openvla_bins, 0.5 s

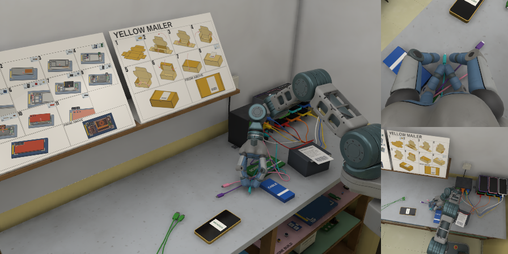R 220 204 1368, -14 97 -22, -57 11 82, 19, tips 0 -28 157, 28 0 157, 0 10 157, -10 0 156. Base. Camera 854, -1 -88 -47

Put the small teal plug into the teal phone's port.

128 127 127 128 128 128 7 128 128 128 128 128 128 128 136 133 126 128 128 128 128 128
